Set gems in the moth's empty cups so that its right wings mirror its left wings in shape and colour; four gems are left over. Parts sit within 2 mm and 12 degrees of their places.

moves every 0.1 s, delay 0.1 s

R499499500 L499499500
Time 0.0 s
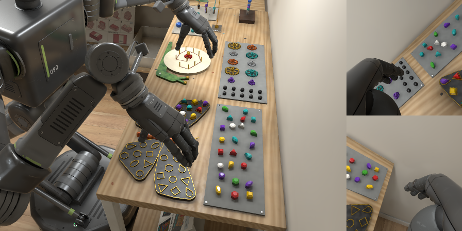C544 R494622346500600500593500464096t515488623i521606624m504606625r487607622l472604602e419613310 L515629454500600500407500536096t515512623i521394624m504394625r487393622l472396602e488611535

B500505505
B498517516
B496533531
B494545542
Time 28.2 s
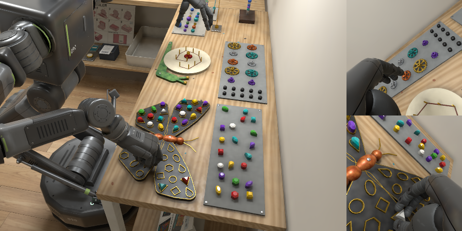C544 R478667370500600500600500495018t514530625i524563625m506564625r491541561l478540555e391603325 L515629498500600500402500520096t515512623i521394624m504394625r487393622l472396602e475611575

Rt500498500i500502500m501509501r500499505
Rt501500500m500499500r500499503l500500502
Rm500495500r500500502
hold
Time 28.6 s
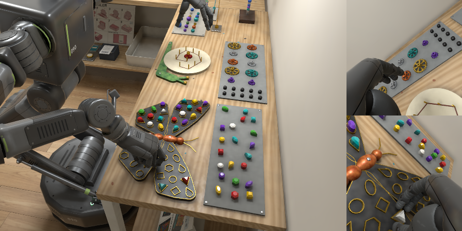C544 R478668370500600500600500495020t515530625i524564625m506566625r491540565l478540557e391603325 L515629498500600500402500520096t515512623i521394624m504394625r487393622l472396602e475611575

Rl501499503
hold
Rl500500501
R500491501l500500501
R500476501
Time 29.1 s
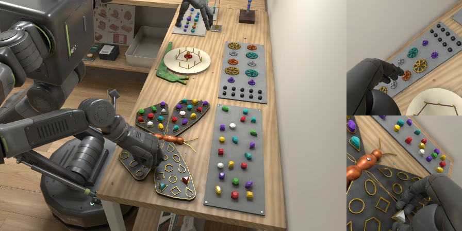C544 R478666370500600500600500495019t515530625i524564625m506564625r491540566l479539559e391603325 L515629498500600500402500520096t515512623i521394624m504394625r487393622l472396602e475611575

R499471501
R499480500
R499493500
hold
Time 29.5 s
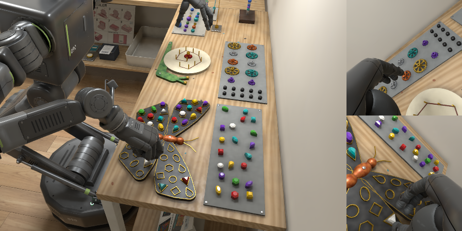C544 R478660370500600500600500495019t515530625i524564625m506564625r491540566l479539560e390602325 L515629498500600500402500520096t515512623i521394624m504394625r487393622l472396602e475611575

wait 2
Rt499496501i499506502m500497497
Rt499483502i497520503m499485485
Rt500469501i497532501m499482469
Rt500464498i494534497m500484458
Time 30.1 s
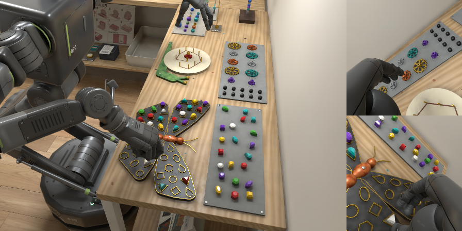C544 R478660370500600500600500495036t514515627i522582628m505550610r491540566l479539560e390602325 L515629498500600500402500520096t515512623i521394624m504394625r487393622l472396602e475611575

Rt501473496i495524495m501493468
Ri494512496
Rm501499494
Rm500501495
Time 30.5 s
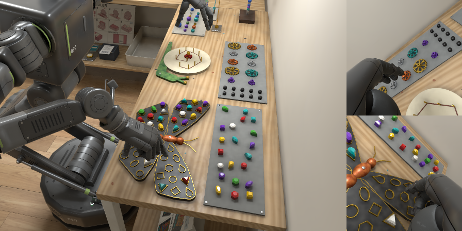C544 R478660370500600500600500495069t515488623i515603625m506543578r491540566l479539560e390602325 L515629498500600500402500520096t515512623i521394624m504394625r487393622l472396602e475611575

hold
Ri500502499
hold
hold
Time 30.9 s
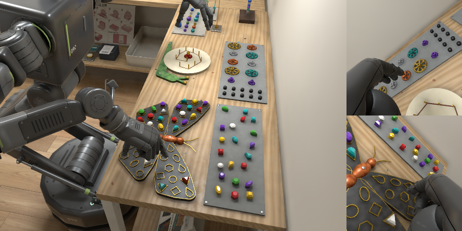C544 R478660370500600500600500495070t515488623i515602625m506544574r491540566l479539560e390602325 L515629498500600500402500520096t515512623i521394624m504394625r487393622l472396602e475611575

R515499504500504500500t500510501i500495500
R532500508500507500500t500516501i500490500e545487500
R548501512500509500500t500515501i500491500e562483503
R554501512500510500500t499512500e566484509
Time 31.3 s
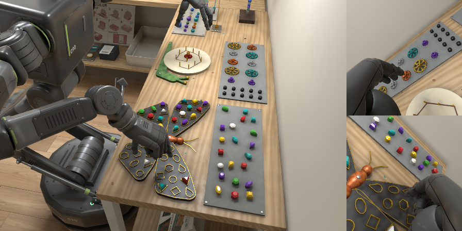C544 R488660373500600500599500488051t515502624i515591626m506544574r491540566l479539560e404599326 L515629498500600500402500520096t515512623i521394624m504394625r487393622l472396602e475611575

R557501513500510500500t499513500i500493499e566488514
R557501513500510499500t500514500i500490500e565490520
R556501513500510499500t500512500i500489500
R556500513500510499500t500510500i500488500
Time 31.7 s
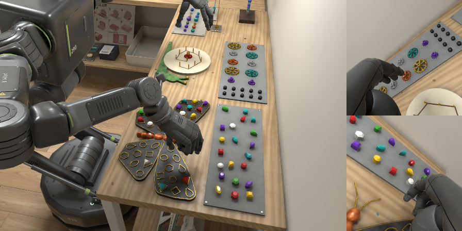C544 R513661378499600500596501473029t515518624i515580626m506544574r491540566l479539560e428594332 L516629498500600500402500520096t515512623i521394624m504394625r487393622l472396602e476611575

R556500513500510499500t500508500i500488500
R557501513499510499500t500508500i500488500
R556501513499510499500t500499500i500497500
R556501513500510499500t501504499i501493499m500500498r499500499l500500498
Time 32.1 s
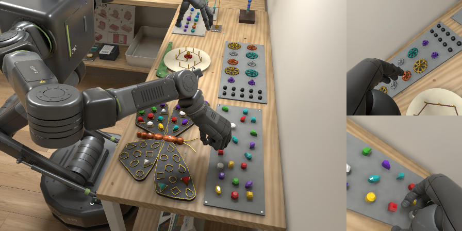C544 R532662382500600500593500463017t515525624i515569626m506544574r491540566l479539560e448595344 L516629498500600500402500520096t515512623i521394624m504394625r487393622l472396602e476611575

R556501513500510499500t500501500i500496500m500500501r499500500l500500499
R555500512500510499500t500504500m500500501
R546500510499510500500t500503500r500500501l500500501
R534500507500509499500i500496499m500500499
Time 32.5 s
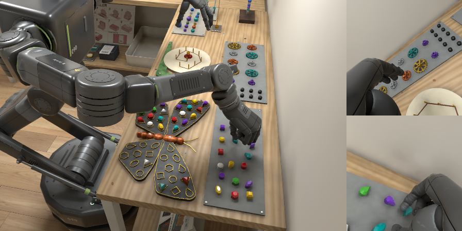C544 R553662387499600500587501451013t515527624i515566626m506544574r490540566l479539559e463598361 L516629498500600500402500520096t515512623i521394624m504394625r487393622l472396602e475611575

R518500503t501505499i501493498m500500497r500500498l500500498
R506499500500502499500t500499500i500498499m501500500r501500500l501500500
Rt500500501i500502500m500500501r500500501
Ri499504501
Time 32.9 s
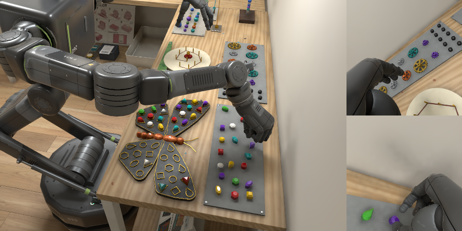C544 R558663388500600500584500446010t515528624i516563625m506543574r490540566l479539559e467599366 L515629498500600500402500520096t515512623i521394624m504394625r487393622l472396602e475611575

R499499499
R499505499
R499516498
R498520498
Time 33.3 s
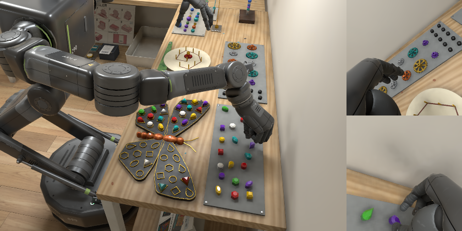C544 R558665388500600500585500447011t515529625i515565625m506544574r490540566l479539560e467600366 L516629499500600500402500520096t515512623i521394624m504394625r487393622l472396602e475611575

R499513499
R499503500
hold
hold
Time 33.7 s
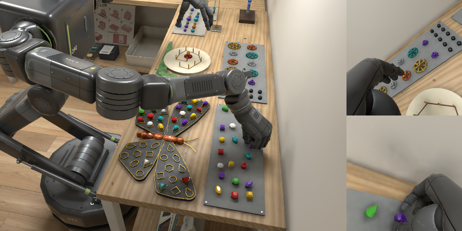C544 R558669388500600500585500447011t515529625i515565625m506544574r490540566l479539560e467602366 L516629499500600500402500520096t515512623i521394624m504394625r487393622l472396602e475611575

hold
hold
R499499499
R498499498
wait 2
R499498500
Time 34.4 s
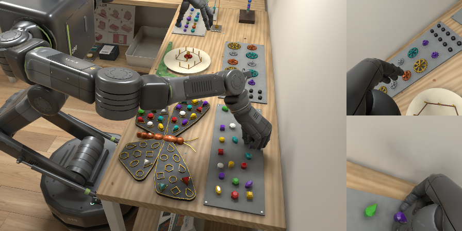C544 R557669388500600500585500447011t515529625i515565625m506544574r490540566l479539560e467602366 L516629498500600500402500520096t515512623i521394624m504394625r487393622l472396602e475611575

hold
Rt500505499i500498500
Rt500507499i500496500
Ri500495500
Rt500504500i501495500
Rt500499500i500499500
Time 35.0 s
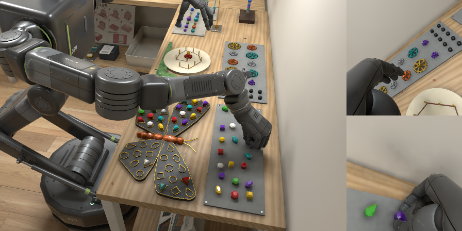C544 R557669388500600500585500447003t515534624i515561626m506544574r490540566l479539560e467602366 L516629498500600500402500520096t515512623i521394624m504394625r487393622l472396602e475611575

Rt500504499i501495499m500500499r500500498l500500499
R499497499500501500500i500495498m500500497r500500497l500500497
R498489499500503500500t501507498i501494498
R496479497500507500500m500500497r500500497
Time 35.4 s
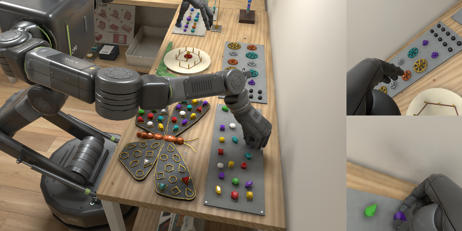C544 R557668388500600500584500446003t515534624i516560625m506544572r490540564l479539558e467601366 L516629498500600500402500520096t515512623i521394624m504394625r487393622l472396602e475611575

R487479490500518500500m500500497r500500497l500500498
R476485481500530500500m500500497l500500498e498486498
R466493473500538500500m500500497r500501498l500501498
R462494468500542500500
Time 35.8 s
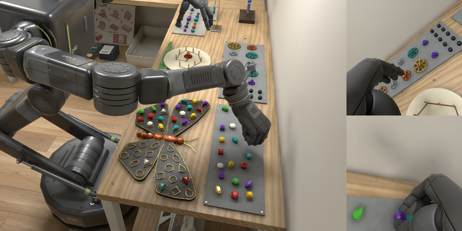C544 R552662383500600500567500425002t515535624i516560625m506544569r490540561l479540555e465596364 L516629499500600500402500520096t515512623i521394624m504394625r487393622l472396602e475611575

R459496466500543500500
R458496466500544500500m500500498r500501498l500500499
R458497466500543501500
R458498466500543501500
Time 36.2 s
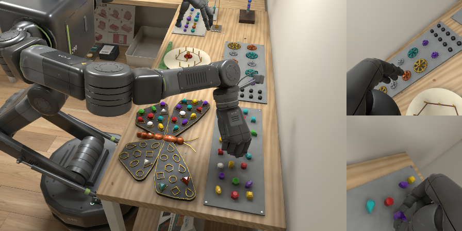C544 R537661371501600500517500401002t515535624i516560625m506544567r490541560l478540554e462595360 L516629498500600500402500520096t515512623i521394624m504394625r487393622l472396602e475611575

R458499466500543501500
R458500466500544501500e490495489
R458500466500544501500e491488491
R459500466500543501500e489490489
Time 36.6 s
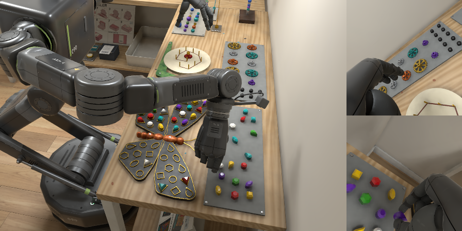C544 R521661358501600500462500408002t515535624i516560625m506544566r490541559l478540554e458594355 L516629498500600500402500520096t515512623i521394624m504394625r487393622l472396602e475611575

R463502470500542501500e490495490
R469505474500539500500e491502490
R480511484500528500500e497507495
R490515492500517500500
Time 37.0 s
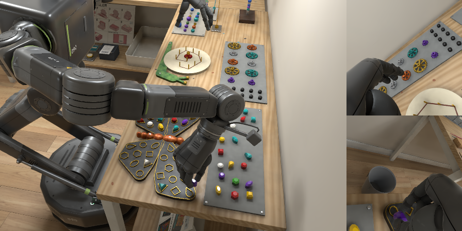C544 R509662347501600500420500440002t515535624i516560625m506544566r490541559l478540554e455593351 L515629498500600500402500520096t515512623i521394624m504394625r487393622l472396602e475611575

R497513499
R499505500500503500500
hold
hold
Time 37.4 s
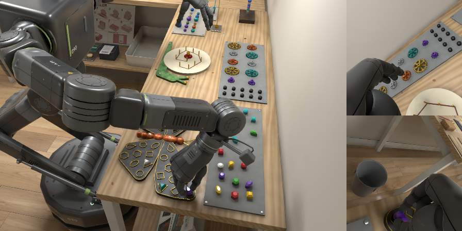C544 R507666346500600500414500449002t515535624i516560625m506544566r490541559l478540554e455596351 L516629498500600500402500520096t515512623i521394624m504394625r487393622l472396602e475611575

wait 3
R499499501
hold
R499499501
hold
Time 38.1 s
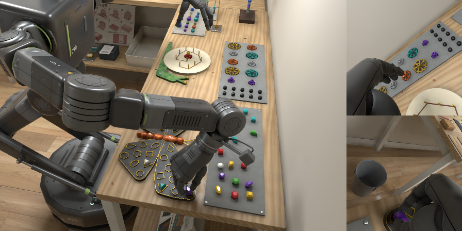C544 R507666347500600500414500449002t515535624i516560625m506544566r490541559l478540554e455596351 L516629498500600500402500520096t515512623i521394624m504394625r487393622l472396602e475611575

hold
R500500500500503500500
R501501500500506500500
R501503500500506500500
R500504500
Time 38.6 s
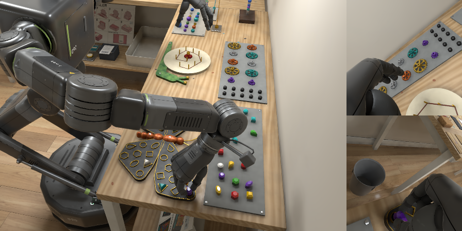C544 R508667347500600500412500453002t515535624i516560625m506544566r490541559l478540554e456597352 L516629498500600500402500520096t515512623i521394624m504394625r487393622l472396602e475611575

R499503500
R499501500
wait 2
Rt501503499i500497499
Rt500499500i500500501
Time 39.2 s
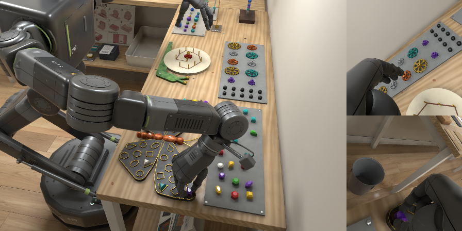C544 R508668347500600500411500454004t515534624i516561626m506544566r490541559l478540554e457597353 L516629498500600500402500520096t515512623i521394624m504394625r487393622l472396602e475611575

Ri500501500
Rt500498500i500502500
Rt500498500i500502499
Rt500498500i500502500
hold
Rt500498500m500500502r500500502l500500502
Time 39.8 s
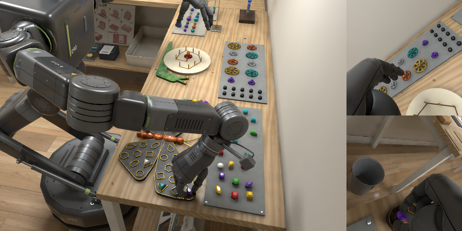C544 R508668347500600500411500454007t515531624i516563625m506544566r490541559l478540554e457597353 L516629498500600500402500520096t515512623i521394624m504394625r487393622l472396602e475611575

Ri499501500m500501503r500499504l501499502
Rm500501503l501499502
Rm500500502l501499502
Rt500499500m500500502r500500502l500500502
Rm500500502r500500502l500500502
R499497500m500500502r500500502l500500502
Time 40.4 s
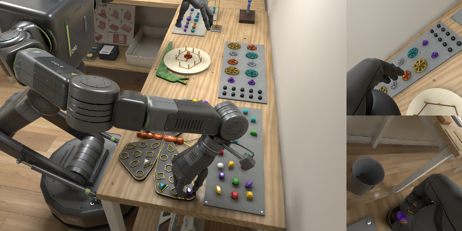C544 R508668347500600500411500454010t515530624i515565625m507544570r490540564l479539558e457597353 L516629498500600500402500520096t515512623i521394624m504394625r487393622l472396602e475611575

R500488500500498500500m500500502r500500502l500500502
R501479500500494500500m500500502
R507480500500483500500m500500502
R513487500500471500500m500500502
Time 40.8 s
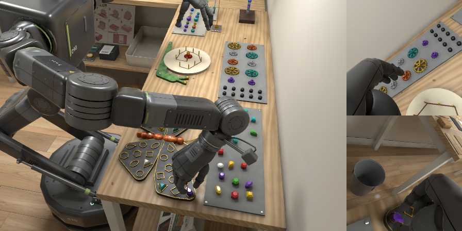C544 R509662346500600500416500446010t515529624i515565625m507544572r490540566l478539559e456594352 L516629498500600500402500520096t515512623i521394624m504394625r487393622l472396602e475611575

R520494500500463500500
R522496499500460500500m500500502
R524497499500459500500
R523497499500459500500
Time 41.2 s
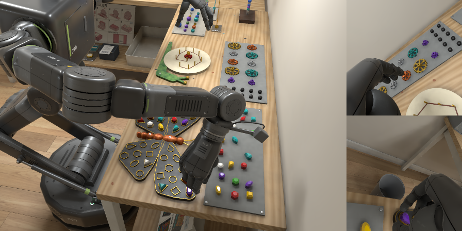C544 R517661346500600500453500412010t515529624i515565625m507544574r490540566l478539559e455591352 L516629498500600500402500520096t515512623i521394624m504394625r487393622l472396602e475611575

R524498499500459500500
R524498499500460499500e492492494
R524498499500459499500
R523498499500460499500
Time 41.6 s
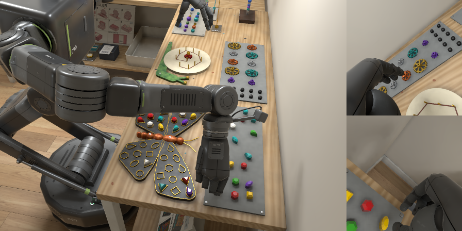C544 R528660346500600500512500401010t515529624i515565625m507544575r490540566l478539559e453588350 L516629498500600500402500520096t515512623i521394624m504394625r487393622l472396602e475611575

R523499499500460500500
R523500499500460500500
R524501499500459499500
R524501499501459499500
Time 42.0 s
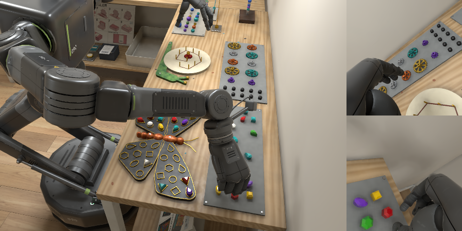C544 R537661346499600500561500421010t515529624i515565625m507544575r490540566l478539559e449589346 L516629498500600500402500520096t515512623i521394624m504394625r487393622l472396602e475611575

R524501499501459499500
R523502498500460499500
R519503499500462499500
R514503499500467499500
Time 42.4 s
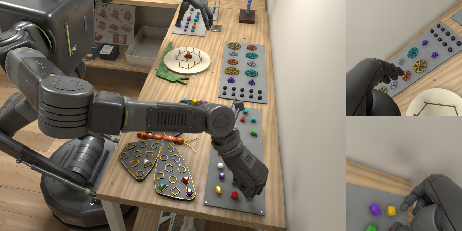C544 R546662345499600499592500461010t515529624i515565625m507544575r490540566l478539559e447594344 L516629498500600500402500520096t515512623i521394624m504394625r487393622l472396602e475611575

R508501499501479499500
hold
hold
R498499500500500500500
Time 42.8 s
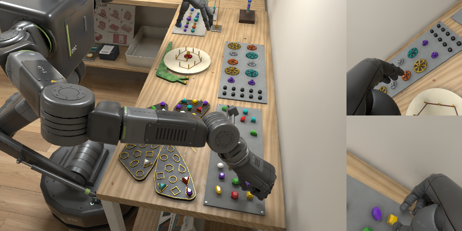C544 R547662345500600500596500474010t515529624i515565625m507544575r490540566l478539559e447596344 L515629498500600500402500520096t515512623i521394624m504394625r487393622l472396602e475611575

hold
hold
R499511501
R499521501
R499520501
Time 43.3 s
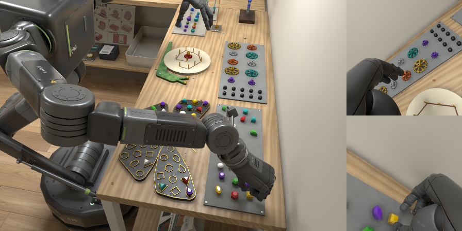C544 R547667345500600500596500473010t515529624i515565625m507544575r490540566l478539559e447598344 L515629498500600500402500520096t515512623i521394624m504394625r487393622l472396602e475611575

hold
hold
R498498501
hold
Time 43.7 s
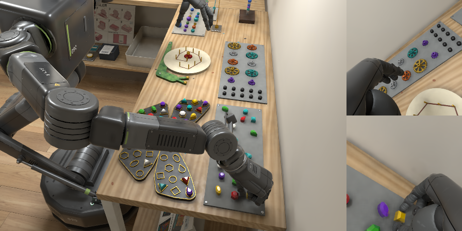C544 R547669345500600500596500473010t515529624i515565625m507544575r490540566l478539559e448599344 L515629498500600500402500520096t515512623i521394624m504394625r487393622l472396602e475611575

hold
Rt500504500i500495500
hold
Ri501495500
Rt500503500i501494500
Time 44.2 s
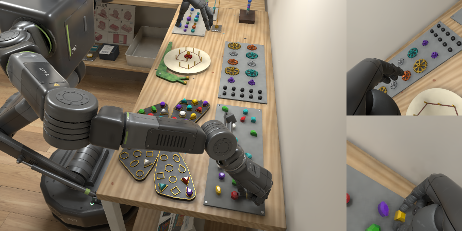C544 R547669345500600500596500473005t515532624i515561626m507544575r490540566l478539559e448599344 L516629498500600500402500520096t515512623i521394624m504394625r487393622l472396602e475611575

Rt500501500i500496499m500500499
Rt501505499i501494498m500500497r500500498l501500498
R499493500500501500500r500500497
R498483500500503500500t501508498i501494498m500500497l501500497
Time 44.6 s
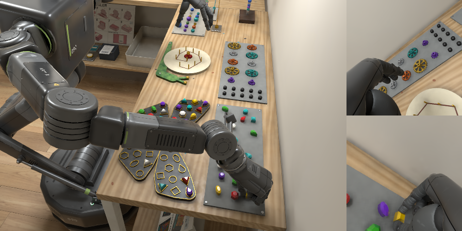C544 R547668345500600500596500473004t515532624i516559625m507544572r490540564l479539558e448599344 L516629498500600500402500520096t515512623i521394624m504394625r487393622l472396602e475611575

R491477501500507500500m500500497r500500497e495483497
R479481502500512500500m500500497r500500497l500500498
R467488502500517500500m500500497l500500498
R459493502500519500500
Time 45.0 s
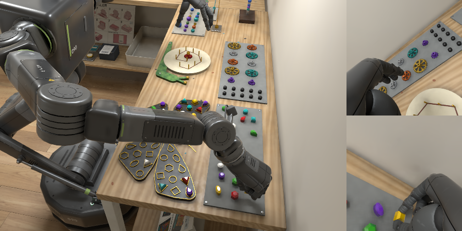C544 R541662346500600500592500460004t515533624i516559625m507544569r490540561l479539555e443592341 L516629498500600500402500520096t515512623i521394624m504394625r487393622l472396602e475611575

R454495503500520500500m500500497r499501498l500501498
R453496503500520500500
R453498503500520501500
R453498503500520501500
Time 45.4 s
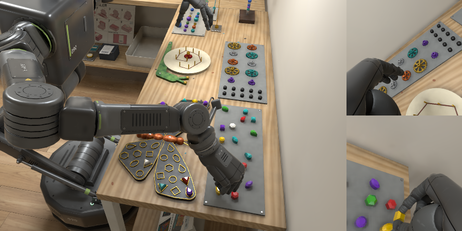C544 R526660346501600500580499440004t515533624i516559625m507544566r490541559l478540554e432590335 L515629498500600500402500520096t515512623i521394624m504394625r487393622l472396602e475611575

R453499504500520501500
R453500503500520501500e479498491
R456502503500519501500e483500493
R461503502500519501500e487499495
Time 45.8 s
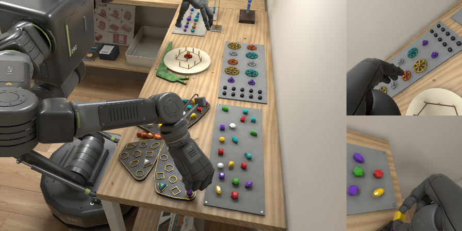C544 R508660347501600500562499421004t515533624i516559625m507544566r490541559l478540554e424589331 L515629498500600500402500520096t515512623i521394624m504394625r487393622l472396602e475611575

R471508502500517501500
R483514501500514501500
R493517501500509501500
hold
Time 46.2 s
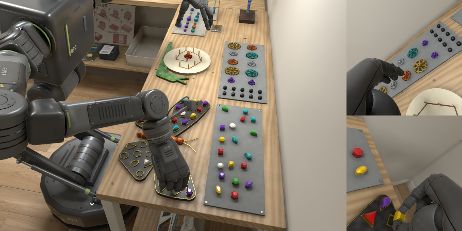C544 R499664348500600500544499410004t515533624i516559625m507544566r490541559l478540554e424591331 L515629498500600500402500520096t515512623i521394624m504394625r487393622l472396602e475611575

R499502501
hold
hold
R500502500500498500500
